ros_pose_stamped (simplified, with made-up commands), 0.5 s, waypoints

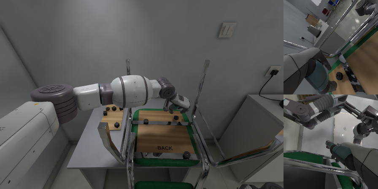R 441 -319 696, 62 69 -37, -61 72 33, 0, tips 83 118 98, 33 101 130, 7 105 137. L 779 -225 874, 34 0 -94, -3 100 -1, 26, tips 22 -26 153, 22 -90 154, 9 -54 93. Base. Head 0 35. Camera 226 0 1401, 81 0 -58, 0 -100 0
right_pose: {position: {x: 0.4407, y: -0.3192, z: 0.6964}, orientation: {x: -0.196, y: 0.804, z: 0.319, w: 0.462}}
right_gripper: {position: 0.0000}
right_thumb: {thumb_x: 0.0829, thumb_y: 0.1180, thumb_z: 0.0983}
right_index: {index_x: 0.0331, index_y: 0.1011, index_z: 0.1295}
right_middle: {middle_x: 0.0072, middle_y: 0.1050, middle_z: 0.1371}
left_pose: {position: {x: 0.7787, y: -0.2248, z: 0.8736}, orientation: {x: -0.015, y: 0.985, z: 0.000, w: 0.172}}
left_gripper: {position: 0.0256}
left_thumb: {thumb_x: 0.0216, thumb_y: -0.0258, thumb_z: 0.1529}
left_index: {index_x: 0.0222, index_y: -0.0897, index_z: 0.1543}
left_middle: {middle_x: 0.0089, middle_y: -0.0541, middle_z: 0.0933}
base: {forward: 0.0000, left: 0.0000, turn_left: 0.000}
head: {pan: 0.001, tilt: 0.619}

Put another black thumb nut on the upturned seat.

right_pose: {position: {x: 0.4408, y: -0.3193, z: 0.6963}, orientation: {x: -0.196, y: 0.804, z: 0.319, w: 0.462}}
right_thumb: {thumb_x: 0.0837, thumb_y: 0.1180, thumb_z: 0.0986}
right_index: {index_x: 0.0335, index_y: 0.1012, index_z: 0.1299}
right_middle: {middle_x: 0.0072, middle_y: 0.1052, middle_z: 0.1371}
left_pose: {position: {x: 0.7755, y: -0.2284, z: 0.8481}, orientation: {x: 0.000, y: 0.946, z: -0.001, w: 0.324}}
left_gripper: {position: 0.0255}
left_thumb: {thumb_x: 0.0217, thumb_y: -0.0259, thumb_z: 0.1529}
left_index: {index_x: 0.0221, index_y: -0.0898, index_z: 0.1543}
left_middle: {middle_x: 0.0089, middle_y: -0.0541, middle_z: 0.0935}
base: {forward: 0.0001, left: 0.0000, turn_left: 0.000}
